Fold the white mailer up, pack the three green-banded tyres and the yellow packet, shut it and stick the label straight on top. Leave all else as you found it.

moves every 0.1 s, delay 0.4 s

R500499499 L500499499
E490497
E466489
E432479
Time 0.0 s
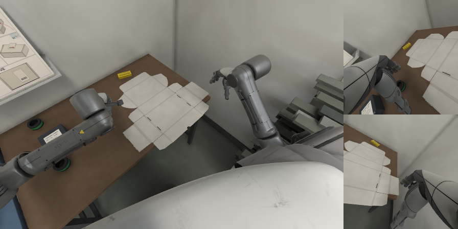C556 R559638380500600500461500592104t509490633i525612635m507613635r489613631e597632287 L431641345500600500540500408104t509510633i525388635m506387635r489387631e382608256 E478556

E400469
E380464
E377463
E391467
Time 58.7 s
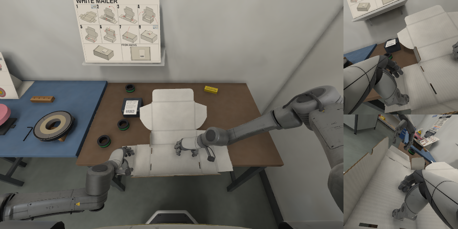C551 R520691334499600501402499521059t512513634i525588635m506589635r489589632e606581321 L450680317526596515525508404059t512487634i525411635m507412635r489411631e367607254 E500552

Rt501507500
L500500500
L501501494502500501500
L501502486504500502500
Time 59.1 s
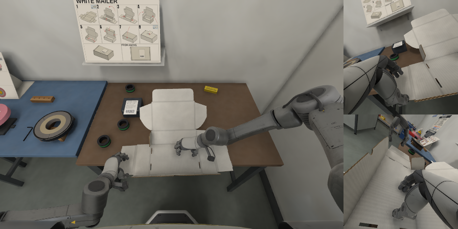C551 R520690334500600501402499521059t512513635i525588636m506589635r489589632e606580321 L447680312522594525529518406059t512487634i525411635m507412635r489411631e367609244 E500552

Rt501507499 L502505471508500503500e503507475
L502507458513500504500e506509466
L505510452514500503500e509512463
Rt501508500i500502500 L508514453513500502500e512513467
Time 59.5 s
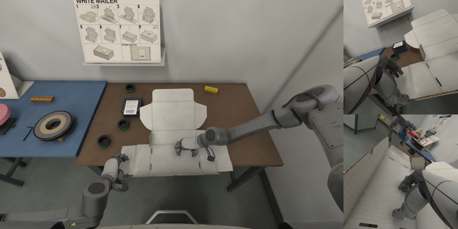C551 R520690334500600501402500521059t512513634i525588635m506589635r489589632e606580321 L447681310521594526529520406059t512487634i525411635m507412635r489411631e367609243 E500552

L510519461510501501500e514514476
L513522470506501499500
Rt501508501 L519519485503501498500
L525514499
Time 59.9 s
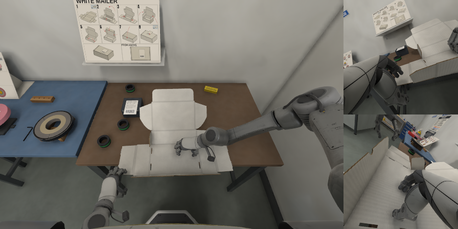C551 R520690334499600501402499521060t512512633i525588635m506589635r489589632e606581321 L447683296517590540528535410059t512487634i525411635m507412635r489411631e370613231 E500552

Ri500502501 L519508518500502500500
L508503533500503501500e504506522
Rt501508500 L502496540496504500500e494497529
L503489541491506498500e488490531
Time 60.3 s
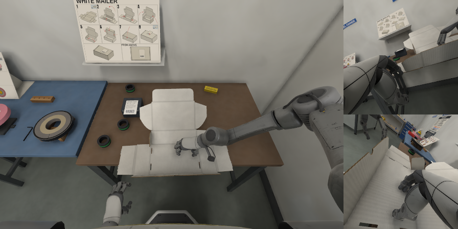C551 R520690334499600501402499521060t512513634i525588635m506589635r489589632e606581321 L453691284517585550527544415059t512487634i525411635m507412635r489411631e377619223 E500552

Ri501501500 L510483538484507496500e487487534
L519480535479508496500e491488540
L528481528477508496500e498492547
L534485521477509497500i500499500
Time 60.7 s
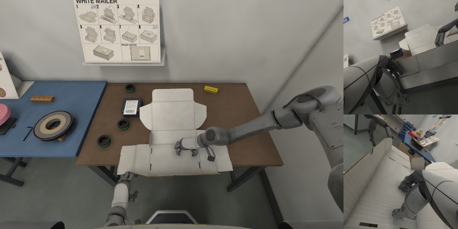C551 R520690334499600501402499521060t512513634i525589636m506589636r489589632e606581321 L458692295519586548524543413059t512487634i525412635m507412635r489411631e379623230 E500552

L539491510480510498500
L540497499486510499500i500499500
Ri500501500 L536504486492509500500e519510522
L531507477494509500500
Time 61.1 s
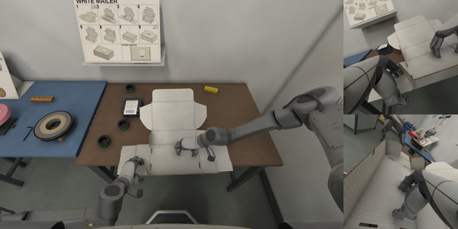C551 R520690334499600501402499521060t512513634i525589636m507589635r489589632e606581321 L467685309529594516514512402059t512487634i525412635m507412635r489411631e376618247 E500552

L521508477496507501500
L511507481
L505505489500501500500
hold
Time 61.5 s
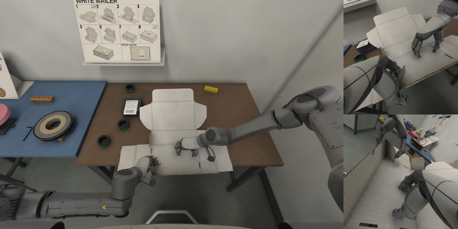C551 R520690334499600501402499521060t512513634i525589636m507589635r489589632e606580321 L483685306531595494500494400060t512487634i525411635m507412635r489411631e382620262 E500552

L501502499
Ri500500499
Li501501500
L500501500i501502500
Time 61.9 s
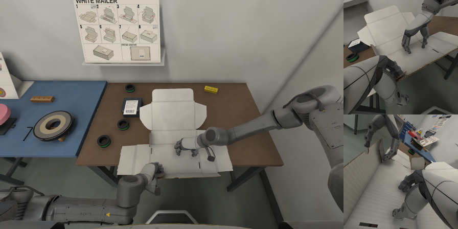C551 R520690334499600501402499521060t512513634i525589636m507589635r489589632e606580321 L487687300530595491496492400060t512487634i525410635m506411635r489411631e386624261 E500552

Ri500500501 L498498506
L494495514499498500500
Rm500499501 L482492523502494500500e489489504
L469490528506491500500e482485496
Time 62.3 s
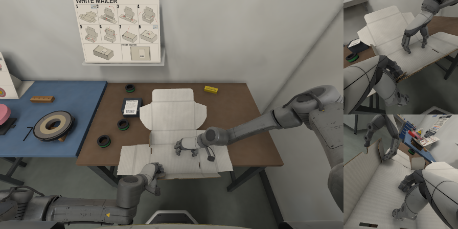C551 R520690334499600501402499521060t512513634i525589635m507589635r489589632e606580321 L487687300531595491496492400060t512487634i525410635m506411635r489411631e386624261 E500552

L458491520508489501500i499500500e477485484
Ri500499500 L452491509509488503500e476486475
L461482510505489506500e483487489
L476469517499492509500e493488513
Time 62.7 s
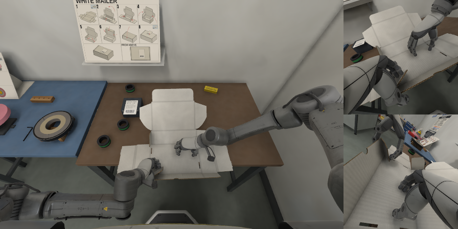C551 R520690334499600501402499521060t512513634i525589636m507589635r489589632e605580321 L483685305531595493500493400059t512487634i526412635m507411635r489411631e383622262 E500552

L496460526495495509500e504491534
L510457529494498508500e513494546
L514463524495500506500
L511474516496501505500
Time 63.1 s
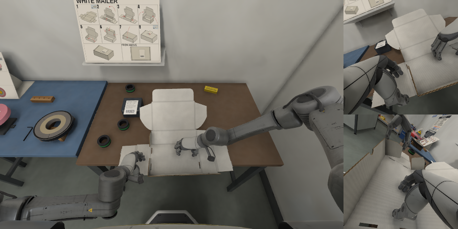C551 R520690334499600501402499521060t512513634i525589635m507589635r489589632e606581321 L464678313525596507517503402059t512487634i525412635m507411635r489411631e375615256 E500552

L506485509
hold
hold
hold
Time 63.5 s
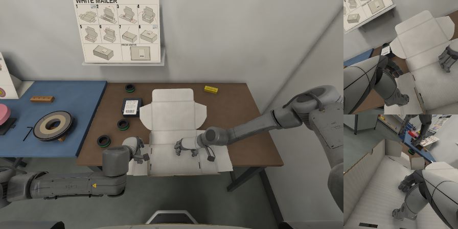C551 R520690334499600500402499521060t512513634i525589635m507589635r489589632e606580321 L466662323516599501520498402059t512487634i525412635m507411635r489411631e377612270 E500552

R501505498 L503501502500504500500
R501495498 L506500503501510501500
R501477498500501502500 L510499504502518502500
R505459498500504502500t500499500 L514498503503525502500e493480516
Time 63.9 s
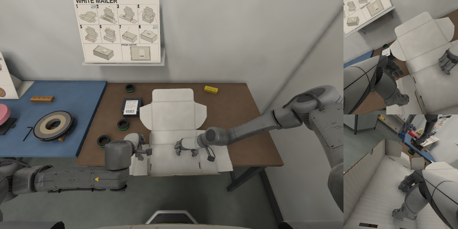C551 R520690334499600501402499521060t512513634i525589635m507589635r489589632e606580321 L467660324515599500519497402059t512487634i525412635m507411635r489411631e379611275 E500552

R519456497498513502500t499494500m500500499 L516499502503529502500e493476519
R535464496496522503500t499493500 L516499502503531502500e494474520
R545474497495528504500 L517499504503532502500
R549480498494531504500e540481471 L518499505503532502500
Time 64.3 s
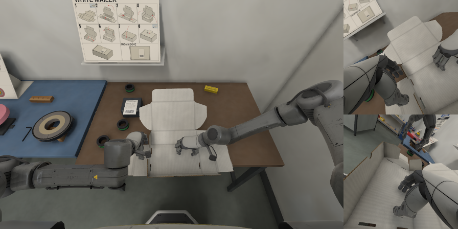C552 R520686332498600500402498521052t514520634i525588636m507588636r489589632e607576320 L469660324513599499505498400059t512487634i525412635m507411635r489411631e378609275 E500552

R550483498494532503500e536480471 L518499505503532501500
R549484499494531503500e535481468 L516500505503532501500
R544486504493531504500 L516502504503532502500
R539490511493531504500 L518507504503531502500
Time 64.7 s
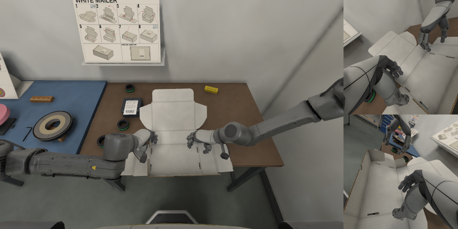C552 R535670332493600496415496552058t513514634i525588636m507588635r489589632e619561316 L476660327507600499457502410059t512487634i525412635m507411635r489411631e376599284 E500552

R531496523493531505500 L521524504501526501500
R523502533492530506500e501499499 L520541503500519500500
R516512540489528505500e489503514 L514549501500510500500
R510521543485524503500e480508524 L506550500500504499500
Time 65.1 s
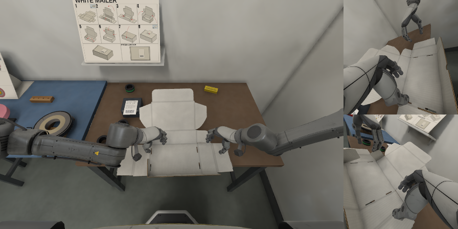C552 R552664333486599492442499582059t512513634i525588636m507588635r489589632e634554303 L483660329504600501424503435059t512487634i525412635m507411635r489411631e377588295 E500552

R504535536480514501500e464510539 L501545499
R497542528478505499500 L499538498
R486535519483501498500 L499527499501500500500
R478522508490501498500 L500517499
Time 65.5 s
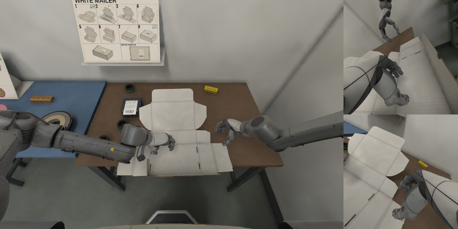C552 R562667348472595485486511598059t512513634i525588636m507588635r489589632e635553301 L490677330502600501409502460059t512487634i525412635m507411635r489411631e386591303 E500552

R481509487498500498500 L498511499
R487499470504500499500 Lt500498501
R489492460512500500500 Lt500497501
R486486460518500500500e538522464
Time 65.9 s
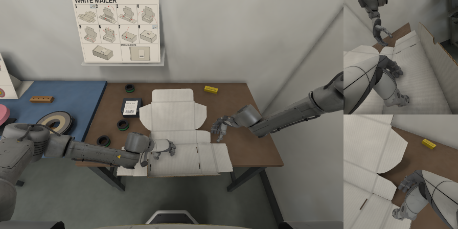C552 R561681357470588463494537593059t512513634i525588636m507588635r489589632e618557317 L491691330503600500408503460061t512489633i525412635m507411635r489411631e391601299 E500552

R478485465517500501500e527527469 Li500499500
R468487472513499501500e512526482 Lt501496501
R461491482507500501500e494523499
R456496491503501501500e480519513 Lt501495501
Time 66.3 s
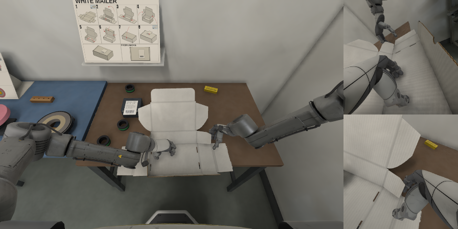C552 R554681346471591470495530595059t512513634i525589636m507588635r489589632e621561315 L491691331501600501408501460061t512489633i525412635m506412635r489411631e392601301 E500552

R456502499501508501500e470521520 Lm500500501
R458508506500515500500
R462514512500520500500 Li501499501
R467518516500520500500 Lt501495501
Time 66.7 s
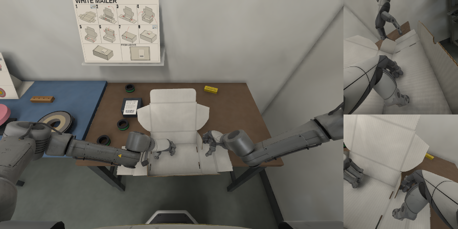C551 R541676337470594485496514599059t512513634i525589636m507588635r489589632e626570309 L491690331501600501408501460061t512488634i525412635m506411635r489411631e392600302 E500552

R477517515500515500500e469525508 Li500501500
R487514512501509499500e479515505 Lt501494500
R495508508i501501499e489508502 Lt500496500i500500499
R498503503500501500500i501503500m500501500e496503501 Lt500493500i500502500m500502500
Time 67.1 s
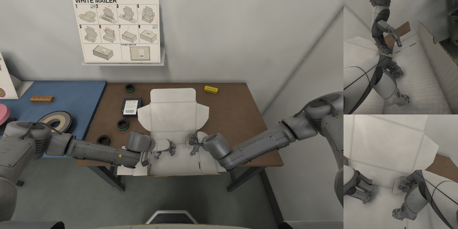C551 R525681339467594492518514597059t512513634i525588636m507588635r489589632e613581315 L491690331501600501408501460061t512488634i525411636m506411635r489411631e392600302 E500552

Lt500492500i500503500
Ri500503500 Lt500493500i500502500
Ri500503500 Lt500494500
Lt500495500i500499500m500501500
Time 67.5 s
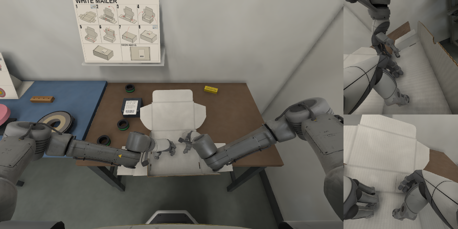C551 R520686344467594497529514595058t512513634i525586635m507588635r489589632e604589318 L491690331501600501408501460060t512488634i525412635m507411635r489411631e392601302 E500552

Lt500496500
R501500499i500504500 Lt500497500
R504495495500497500500i500504501 Li500499500
R509488490500493500500
R522481484500485500500e529474494 Lt500498500
R536478481500478500500e542463487
R548483485500480500500i500498500e547462479
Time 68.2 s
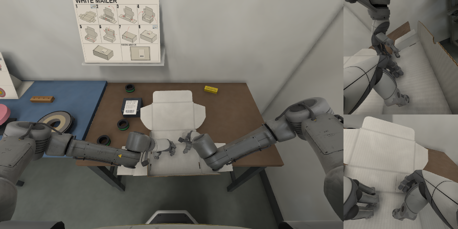C551 R520686344467594496529514595059t512513634i525588635m507589635r489589632e604589317 L491690331501600501408501460060t512488634i525413635m507411635r489411631e392600302 E500552

R554491488501486500500e545471472
R554499483504498500500i500498499e542490462 Li500498500
R550504474508508500500e538507454
R546507465514513498500i500499500e531520451
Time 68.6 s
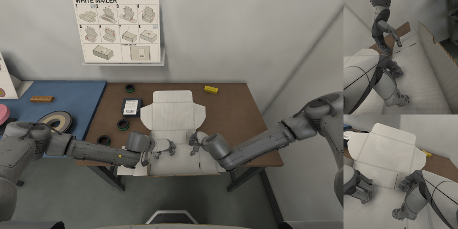C551 R527680339468594492514513598061t512513634i525591636m507589635r489589632e615579314 L492690331501600501408501460060t512488633i525413635m507411635r489411631e392601301 E500552

R540508461518513496500e523526454
R528506467516510496500e514525463
R517503478511506497500e508520471
R508502490506503498500
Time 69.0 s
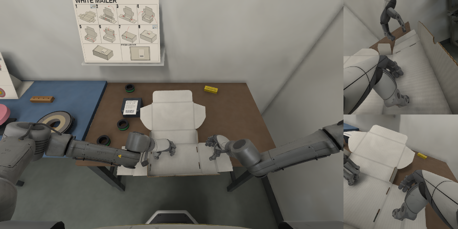C552 R548677332470595492502509600060t512513634i525589635m507589635r489589632e633574300 L491690331501600501408501460060t512489633i525413635m507412635r489411631e392601301 E500552

hold
R499500500
hold
hold
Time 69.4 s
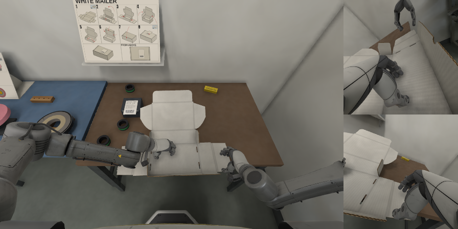C551 R564679319475595520518485597059t512513634i525588636m507589635r489589632e640583284 L491691332501600501408501460060t512489633i525413635m506412635r489411631e392601302 E500552

hold
R499500500
R499501501
hold
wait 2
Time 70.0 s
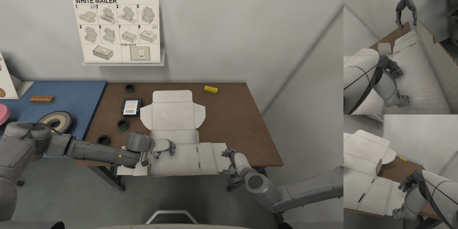C551 R565680318476595522518483597059t512513634i525588636m507589635r489589632e641584282 L491690331501600501408501460060t512489633i525413635m506412635r489411631e392601302 E500552

R499500491501503497500
R497500481501507494500
R494501465502512490500e487536490
R492504454503515486500e478551485
R490509451503514487500e476558472
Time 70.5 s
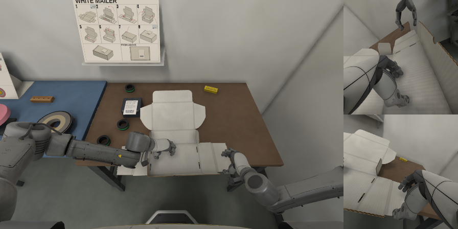C551 R565680319476595522518483597059t512513634i525588636m507589635r489589632e641584282 L491690331501600501408501460060t512489633i525413635m506412635r489411631e392601302 E500552

R488514456503511491500e479555456
R485519467e482543457
R482522479502501499500e482530474
R481518498505497502500e485518496
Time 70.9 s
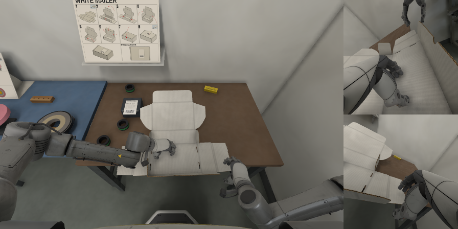C551 R564680306492596527530476592059t512513634i525588636m507589635r489589632e636597278 L491690331501600501408501460060t512489633i525413635m506412635r489411631e392601302 E500552

R482511515507492504500e491506510
R490503529508487506500e503489520
R497498536506484508500e513474526
R494489538496483511500e519460534
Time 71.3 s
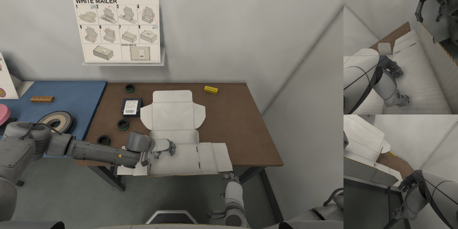C551 R559688292502595531537471588059t512513634i525588636m507589635r489589632e628616263 L491691332501600501408501460060t512489633i525412635m506411635r489411631e392601302 E500552

R486482536485483512500i500501500e520451539
R475480530478484509500e512454542
R466483523477485506500i500502500e500463543
R460489510481485504500e489477539
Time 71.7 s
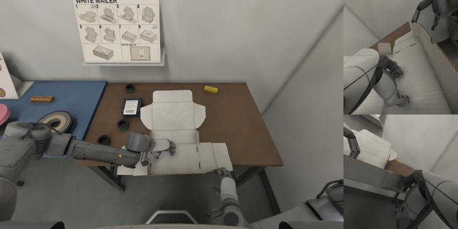C551 R554690303488591540525464590059t512513634i525588636m507589635r489589632e628613270 L491690332501600501408501460061t512489633i525412635m507411635r489411631e392601302 E500552

R458496498486486502500e482491533
R463502483490487500500e480503523
R471506475493489499500i501501499e483509513
R481507474496493500500e488511504
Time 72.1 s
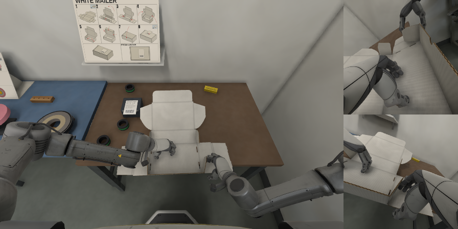C551 R545685313472595515508487599059t512513634i524588636m506589635r489589632e632596287 L491690332501600501408501460061t512489633i525413635m506412635r489411631e392601302 E500552

R490507480498497500500
R496504489
R499502496500499500500
Ri500499501
